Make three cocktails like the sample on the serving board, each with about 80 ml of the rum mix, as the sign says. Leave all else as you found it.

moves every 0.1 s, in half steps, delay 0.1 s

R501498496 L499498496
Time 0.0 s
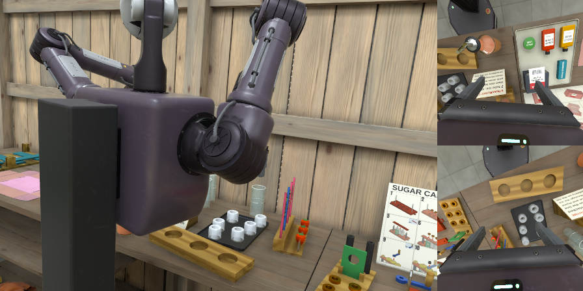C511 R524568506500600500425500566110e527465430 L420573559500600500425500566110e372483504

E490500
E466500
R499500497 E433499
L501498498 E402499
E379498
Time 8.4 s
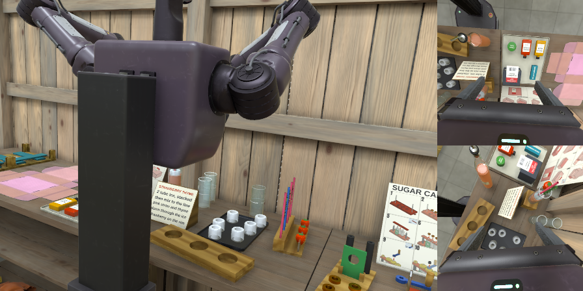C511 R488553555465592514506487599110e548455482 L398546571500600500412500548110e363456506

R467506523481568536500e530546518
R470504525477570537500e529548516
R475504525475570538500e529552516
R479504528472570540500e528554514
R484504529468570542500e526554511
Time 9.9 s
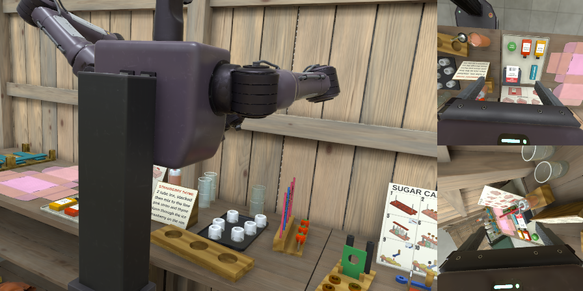C511 R480560580439557555525580445110e570497486 L398546571500600500412500548110e363456506

R533520519467554548500e510546490
R534520516469552544500e509544488
R534520513470548541500e506542490
R535522510474544539500e504534491
R537522510475542538500e507530487
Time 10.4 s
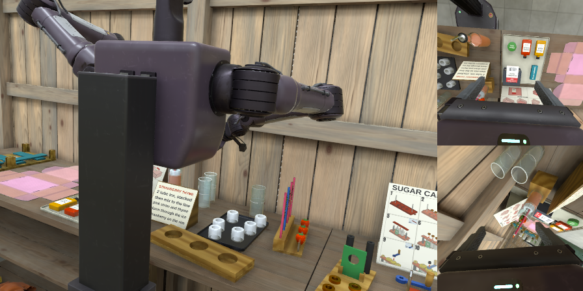C511 R489566586446551567461555426110e573509483 L398546571500600500412500548110e363456506

R535522506479540536500e505530488
R531520503481536533500
R529520503482530530500
R526520502484526525500e501520493
R522516499488524520500e500514496
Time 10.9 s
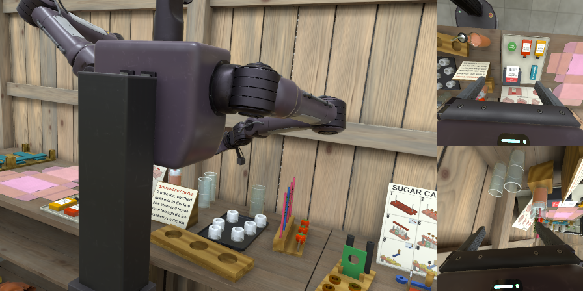C511 R499572589455550574423520440110e575517479 L398546571500600500412500548110e363456506

R520512498489520517500e500514496
R517510498492516515500e500512496
R514506497495512512500
R509506495497508506500
hold
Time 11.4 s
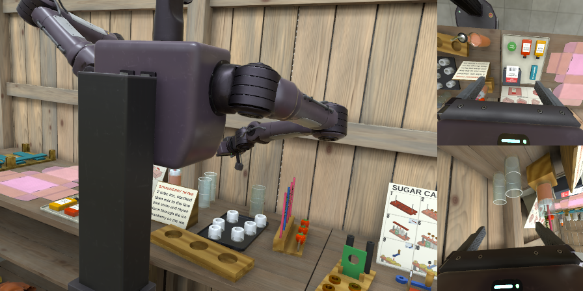C511 R504576589461550577411501454110e576521477 L398546571500600500412500548110e363456506

hold
hold
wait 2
R502496495
hold
hold
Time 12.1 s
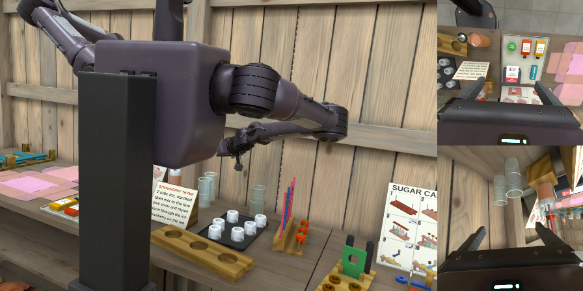C511 R504576589461550577411500455110e576521477 L398546571500600500412500548110e363456506

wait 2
L501502497
L502504495501498497500
L505508493501496493500e486520503
L507514492501496490500e480530504
L511518492501494490500e478534505
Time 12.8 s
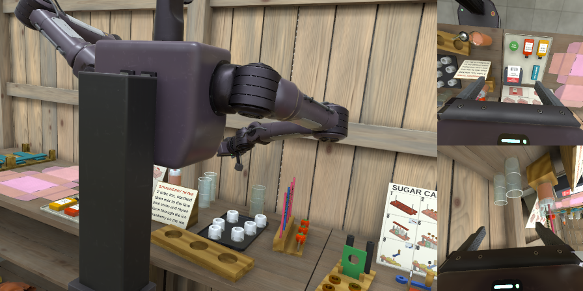C511 R504576589461550577411500455110e576521476 L398547570504600500411503546110e362458506

R501498497 L519522492501494488500e476540506
L527526490501494486500e474550507
L535528490500496484500e472558511
L544530490499498482500e475564516
L556530490499500482500e478568523
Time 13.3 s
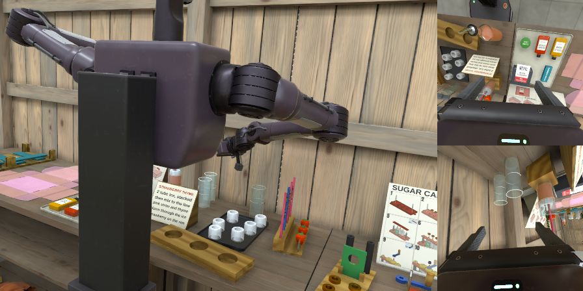C511 R504576589461550577411500455110e576521476 L405555569517599501410515542110e354470506

L568528491499502482500e481574528
R501498497 L578524489501504481500e491576534
L589520488502508483500e497574540
L597512486503512485500e510570552
L602506483503514485500e520564558
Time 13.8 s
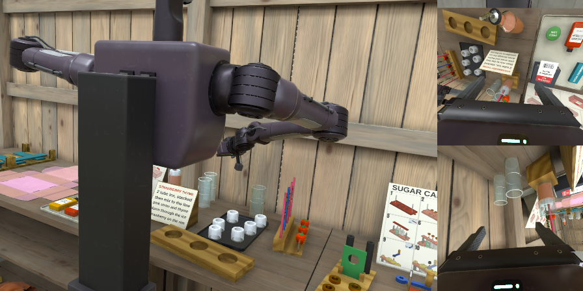C511 R504576589461550577411500455110e576521476 L426562567534594500416530546110e350490513

L606500481504516486500e527556563
L605492480509518491500e535544565
L600488475511520494500e541534567
Re497498504 L595482474512522496500e547520566
L588480473512522498500e551508561
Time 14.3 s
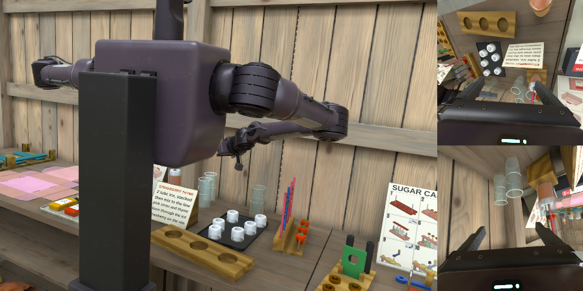C511 R504576589461550577411500455110e576521476 L455561562542591499429534561110e358503529

L579476473516522500500e554494562
Re497500504 L570476474519520501500e555486555
L559478475520518503500e554482546
L548480479519516506500e552476542
L540482481519516506500e550470534
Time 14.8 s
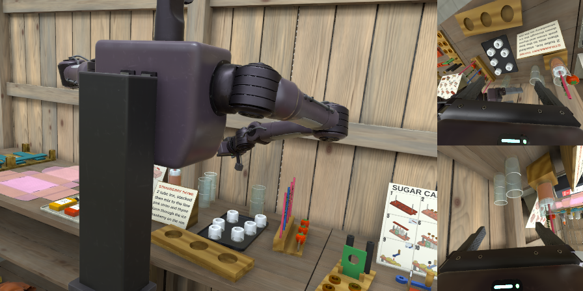C511 R504576589461550578411500455110e576520477 L474556556541591506442521579110e372501545

L533484485517514507500e545464528
L526486488516510505500e538466520
L518488490516508505500e531472515
L511490492512508505500e526476511
L511492494509506504500e521480509
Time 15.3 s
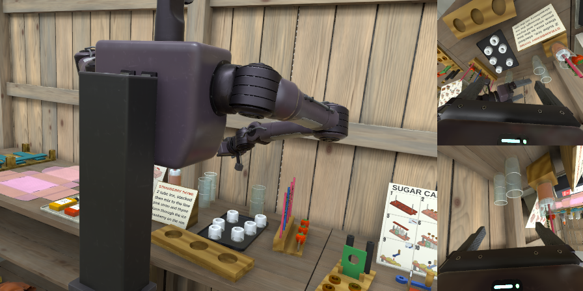C511 R504576589461550577411500455110e576520477 L482552553537592517450504587110e383492551

L507494496506504503500
hold
L501498497502500499500
hold
hold
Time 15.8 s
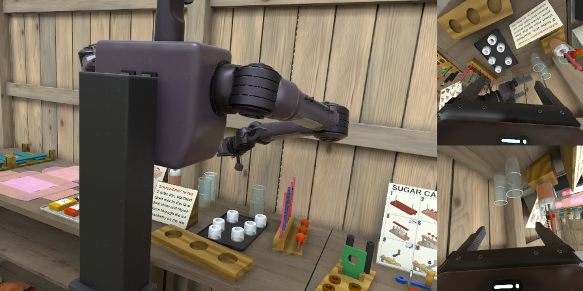C511 R504576589461550577411500455110e576520477 L483551553536591519452500588110e386489552

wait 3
L502498495
hold
hold
R494510501500500500470 L504514491500500500460
R487524509 L511534487500500500460
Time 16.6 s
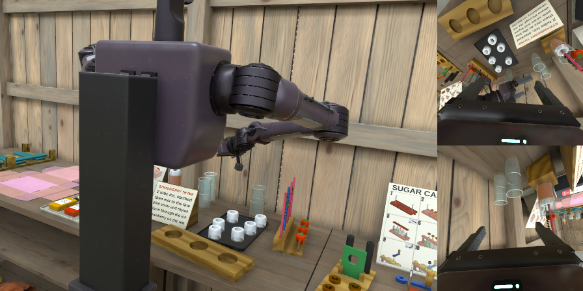C511 R504576589461550577411500455110e576520477 L483551553536591519452500588110e387489552

R476546520 L517556482500500500460
R468564529 L524570478500500500460
R464574531501500502500 L529584473500500500469e545528521
R465570528 L529592470
R474552519 L530596468
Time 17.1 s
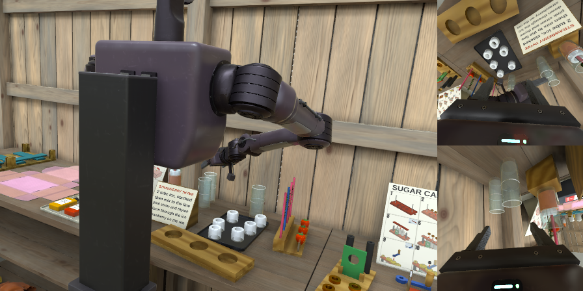C511 R497590596461550577411500455080e566529483 L488568548536591519452500588064e395495557

R485530510500502500500 L532596467
R495512503 L532596467e553552510
L533596468e551552506
L531596469e552554499
L529594470
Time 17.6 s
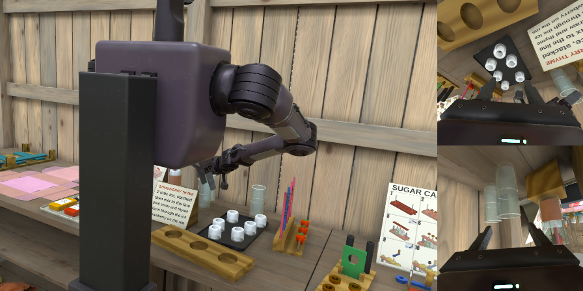C511 R493599599461550578410500456080e559534487 L497596540536591519452500588062e410509560

L529586473
L523576476
L519558481e532532492
L513540486
L509520491
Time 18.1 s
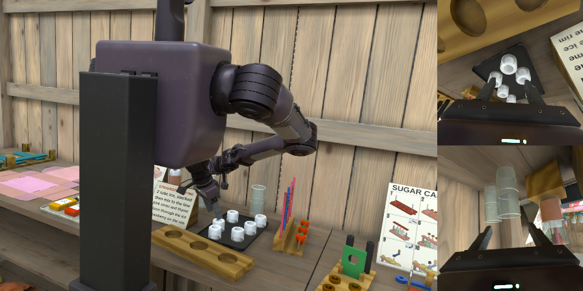C511 R493599599461550578410499456080e559534487 L504618534535591519452500588062e421523558

hold
L499498498
hold
hold
hold
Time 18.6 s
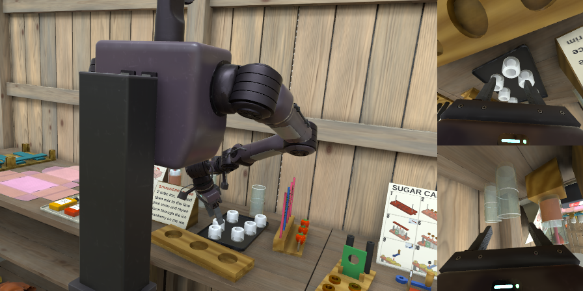C511 R493598599461550578410500456080e559534487 L505621533536591519452500588062e422524558

R498508501 L502508499
R496520505e479504511 L500520500
R493536508 L500532500
R492544514 L501538502500500500471
R490548515 L500534500
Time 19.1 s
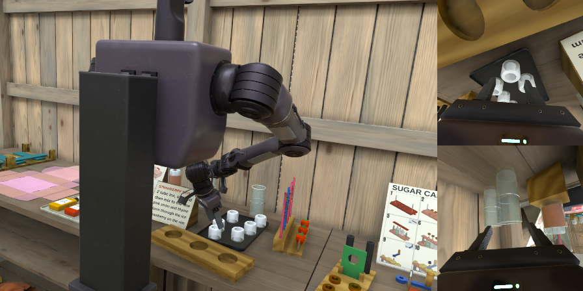C511 R492605601461550577410499456080e555535488 L505627533536591519452500588062e423526557

R492544514 L499522498
R492542511 L501510497
R492540511499500498467
R494532510
R497522506502500499500
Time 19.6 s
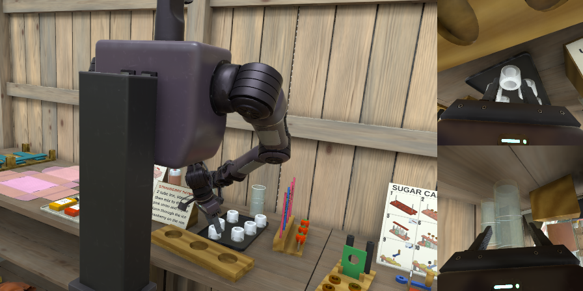C511 R489617606461550577411500455080e542542491 L505631534536591519452500588045e423529556

R500510500
R501500497
hold
hold
R500484496
R502466495
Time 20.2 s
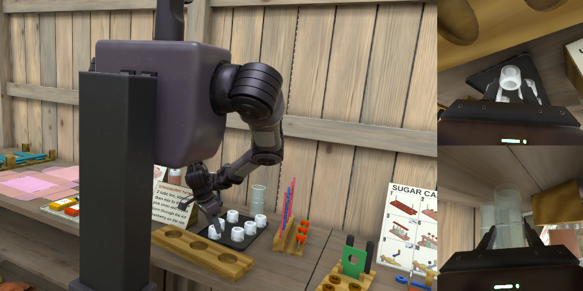C511 R489619607461550578411500455059e537544492 L505631534536591519452500588045e423529556

R510444490497498499500e550466505
R517428477495496498500e571452500 L501498497
R531420461489494497500e583442489 L501486497e504490503
R544418447486494496500e586436478 L501470497e499482507
R549420439483492493500 L499452498500504496500e481472510
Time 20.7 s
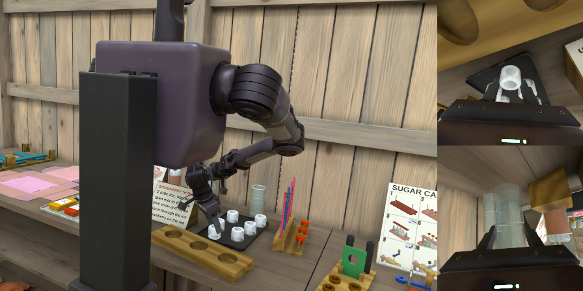C511 R493605602461554574412500453059e554534490 L505630534536591519452500588045e423528556

R550422437482490492500 L496438500498510488500e456466510
R551424438480490493500 L493434504494518481500e431458510
R552428436478488494500 L491436505491522475500e418458504
R554430432477488492500 L492436507490522473500e416462496
R557436428475486488500 L496436505490522473500e419470489
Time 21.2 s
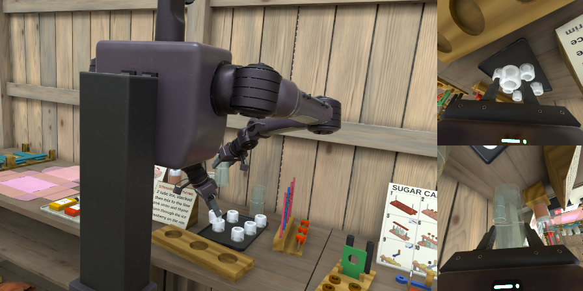C511 R507584585459569560416497446059e574515481 L504614535549586510464510593045e409518559

R561444424473484487500 L497434504492522473500e428474484
R563452418471482488500 L501434502491522471500e436476482
R560464409468482488500 L505440502491524471500
R556478402470482487500 L507448501492524473500
R548496395470480487500 L508458498490522473500
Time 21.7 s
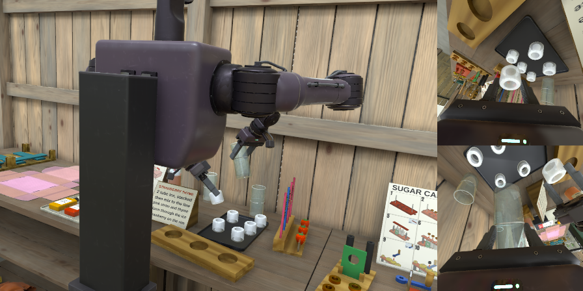C511 R524570564461586534424491436059e581498473 L504597536571570490489524596045e389511554

R540512389470480487500 L509464495490522473500
R531528390473482487500 L509470495492520473500
R523542392475482488500 L509472495492520473500
R511554399474480489500e502502499 L511474494491522471500
R500564407473478487500e487502523 L513478491489522472500
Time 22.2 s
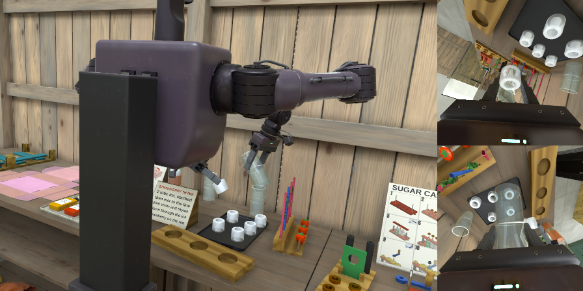C511 R534575535469595505435482427059e585494465 L506587536582549469517531593045e385512552

R482572430475478487500 L518480490490522473500
R472572452476480490500 L520480491492520473500
R474554473482486492500 L523480492492518473500
R481532485490490494500 L524482489491518475500e542526511
R489514492 L521486489493514483500e536522508
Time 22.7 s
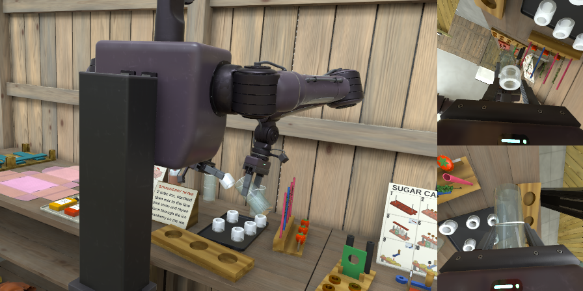C511 R530593519480596478446471421059e579498475 L512582534583523449543531585045e391518554

L513492491496508488500e525516505
R500498496500500500500 L506496494
L503498496
hold
hold
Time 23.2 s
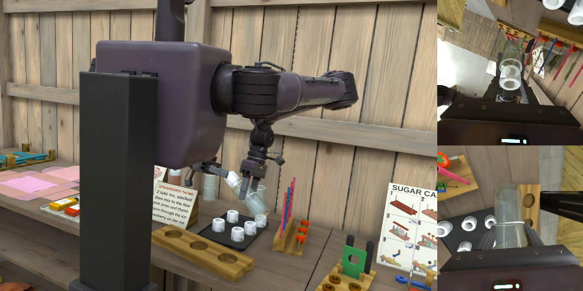C511 R528595518482595476448470420059e578499478 L515580533581513442552530580045e396521555

hold
hold
L506504490
L512508484
R501498497 L518514479
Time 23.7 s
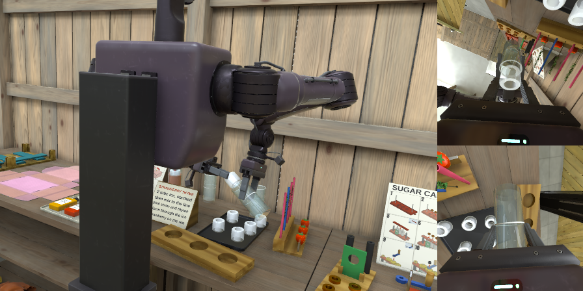C511 R528595518482595476448470420059e578499478 L516581532581513442552530580045e397522555

L523518476
L522516477
L516510482500500500517
L508506489
hold
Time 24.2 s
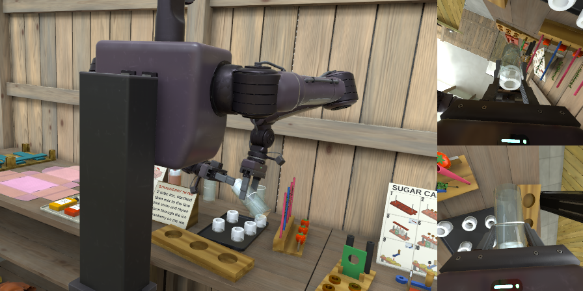C511 R528595518481595476448470420059e578499478 L521585527581513442552530580045e402526555

hold
hold
hold
L499498498
hold
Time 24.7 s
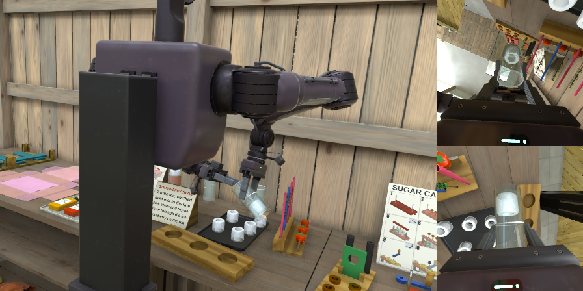C511 R528595518481595477448470420059e578499478 L521585527581513442552530580062e402526555

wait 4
L497500499
hold
hold
hold
L487496505
L472494515
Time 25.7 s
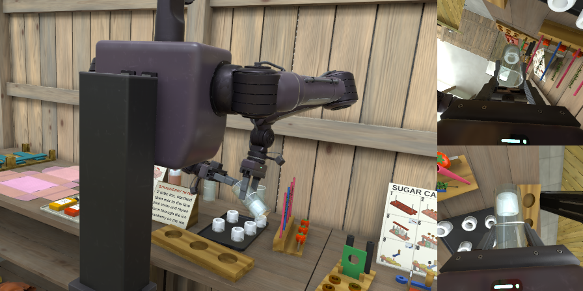C511 R528595518481595477448470420059e578499477 L521585527581513442552530580062e402526555

L457494530502500504500
L449498541507500508500
L470510537514500517500
L496522527519500526500e518458516
L510526522522500529500
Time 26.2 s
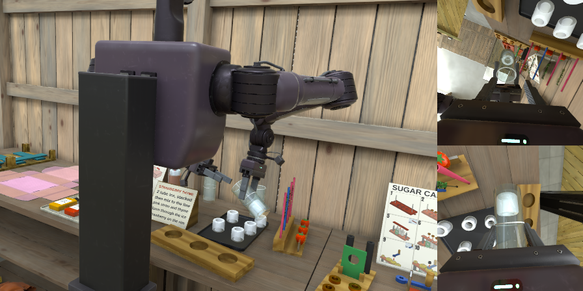C511 R528595518482595477448470420059e578499477 L511586537579525444549529582062e395520555

L512528523523500531500
L509528525524500532500
L506526528523500531500
L505530529523498531500
L506534533523498531500
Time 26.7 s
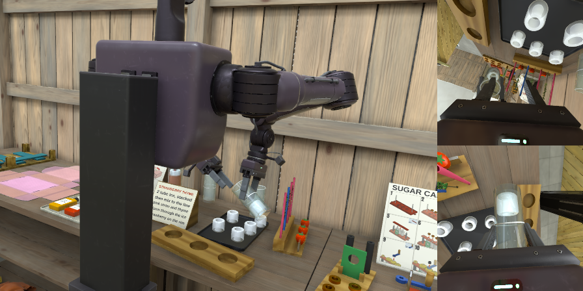C511 R528596518481595477448470420059e578498478 L514594544567558453541524588062e404509559

L509534538523500531500e569470510
L510538540523500531500
L513540541525500530500
L513544541525500530500
L516548546525500530500e587512492
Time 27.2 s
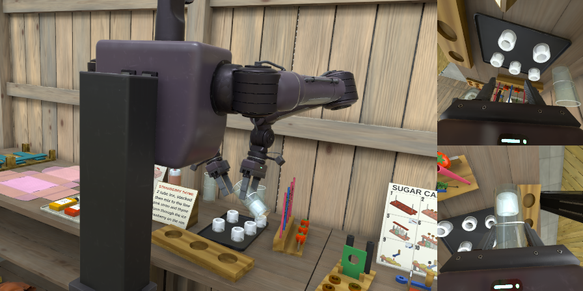C511 R528596518481595477448470420059e578498478 L517605556547583470535514593062e421503561

L517552548525500530500
L518552545524500528500
L519550544522500524500e587538471
L513538532517500518500
L505522518511500512500
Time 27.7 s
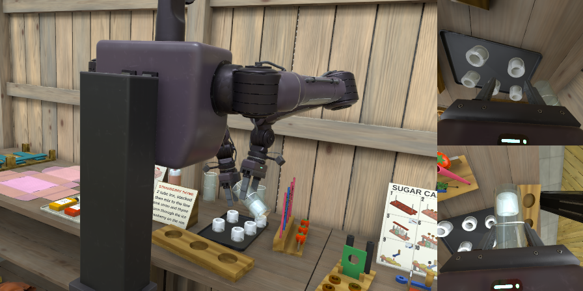C511 R529596518481595477448470420059e578498477 L522620569523597489533503594062e444508557

L500508509507500505500
L498502501
hold
hold
hold
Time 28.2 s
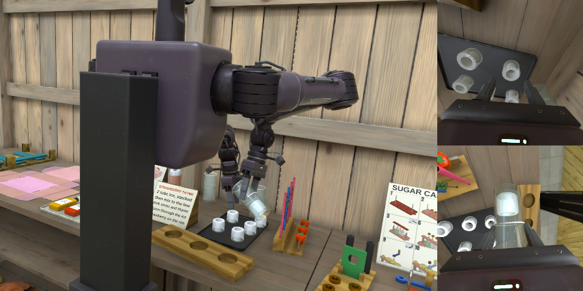C511 R528595518481595477448470420059e578498477 L523622571520598493533500594062e450510554

L497506499
L497518499
L497530499e508538489
L496538502500500500471e510546485
L496534500
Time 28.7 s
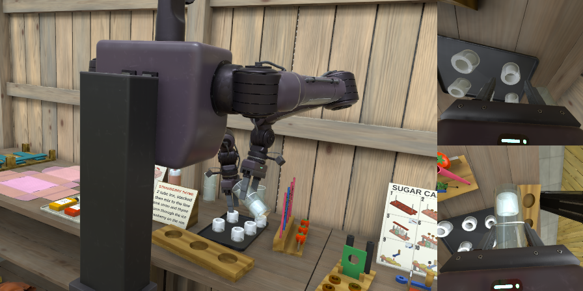C511 R528595518481595477448470420059e578498477 L523627571520598493533500594062e451514553

L499522498
L499510498
hold
L496498497
hold
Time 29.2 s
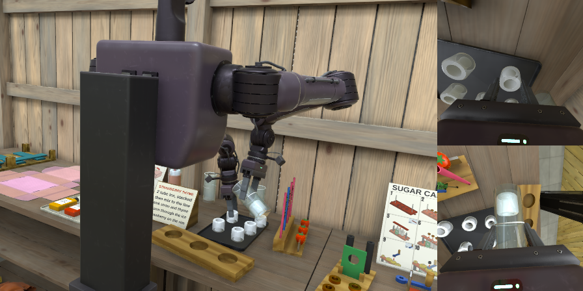C511 R528595518481595477448470420059e578498477 L523632572520598493533500594043e452519551

hold
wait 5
L495498498
hold
hold
hold
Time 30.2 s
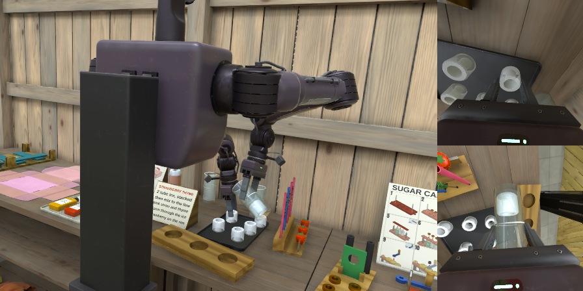C511 R528595518481595477448470420059e578498477 L522632572520598493533500594042e452519552

L498484496
L498468496499500498500
L496450493496500493500
L493438488491500487500
L490434481483500482500
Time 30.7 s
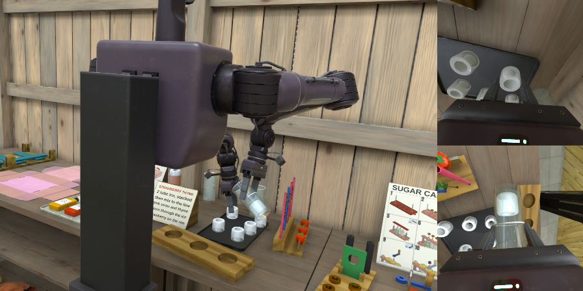C511 R529596518481595477448470420059e578498477 L522626571522597492533500594042e448515554

L488436474478502476500
L489436472476502472500e428486518
L488438470476502472500e432490514
L489438467477502474500
L490438465477502474500
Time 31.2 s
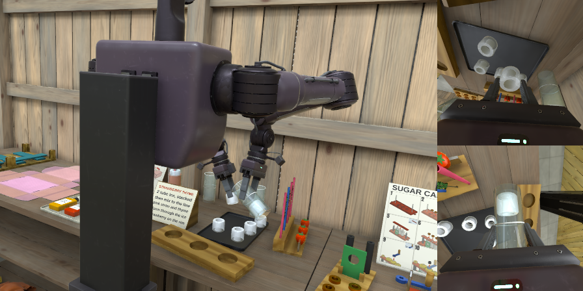C511 R528596518481595477448470420059e578499477 L520608565542587474536511593042e428509560

L490440460476504472500
L487444455476504472500
L488448449477502474500
L490450444477502474500
L490454439476502472500
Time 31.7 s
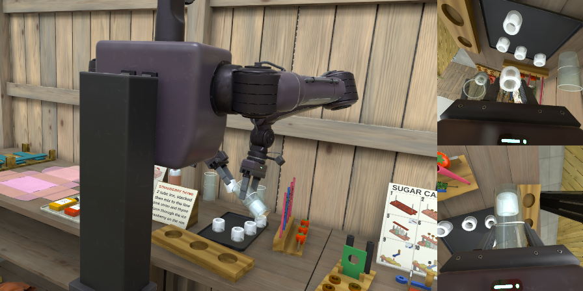C511 R528595518481595477448470420059e578499477 L517592553561565455542521588042e409511560

L491458437476502472500
L494464435478504476500e474524489
L496472438480504476500e481522490
L497482449486502483500
L498488467490500490500
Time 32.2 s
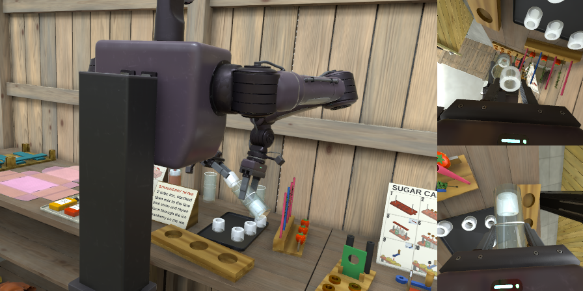C511 R528595518481595477448470420059e578498478 L515582537572538442551528582042e397518556

L498492483
hold
hold
hold
hold
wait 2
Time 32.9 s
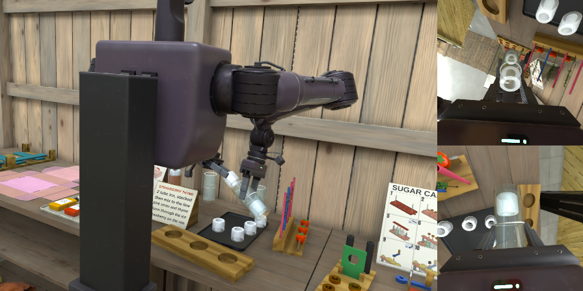C511 R528595518481595477448470420059e578499478 L515580533574532441552530580042e395520555

L503500496
hold
hold
hold
L506504490
L514510483500502500500
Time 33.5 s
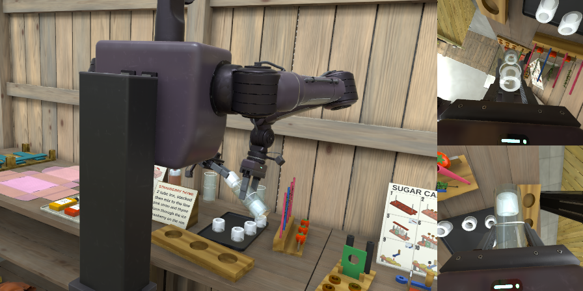C511 R528595518481595477448470420059e578499478 L515581532574532441552530580042e396520555

L521514480
L524518478
L522516477
L516512482500500500520
L506506490
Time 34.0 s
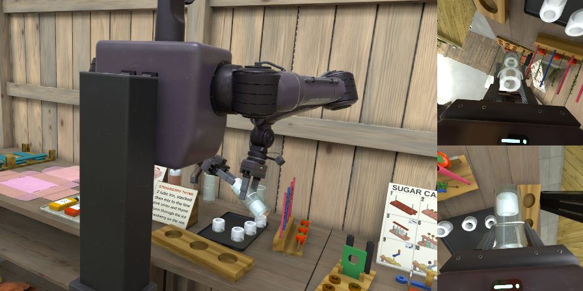C511 R528596518481595476448470420059e578499478 L521585527573532440553530580042e401524556

L500500496
hold
hold
hold
hold
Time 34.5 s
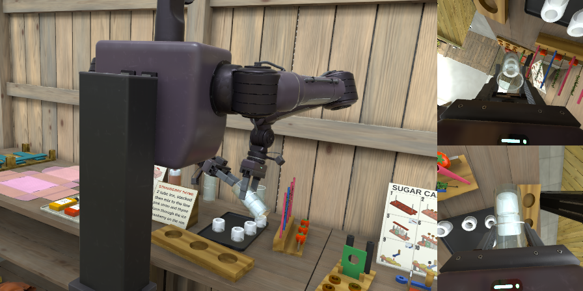C511 R528595518481595477448470420059e578499477 L522585527573532440553530580062e402524556

hold
R495502491503500505500 L491496505
R490506482508498511500 L482492512
R488508474513498516500 L468484522
R484512470518498520500 L461480528
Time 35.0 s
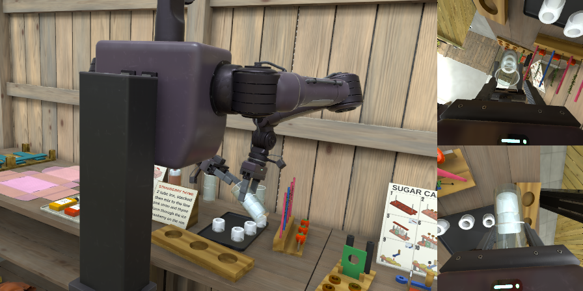C511 R527597516476595481450471418059e580500474 L519584529573532440553530580062e400524555

R481514465520496524500 L466482525
R480514463521496527500 L478488514
R480516463524496528500 L489494506
R479516461524496528500
R480514459522496529500
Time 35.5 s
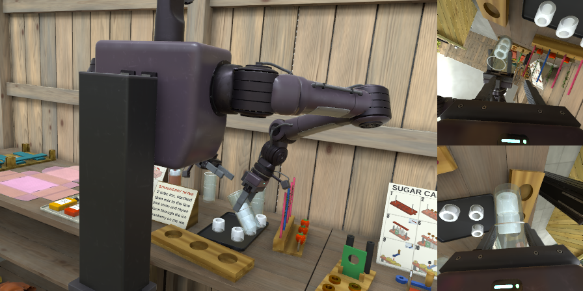C511 R522601507454589499460478411059e590507453 L512581534573532440553530580062e394520554

R478514460522496529500e510516426
R478514460522496529500
R479512461524496528500
R478512460524494528500
R480512459521494527500
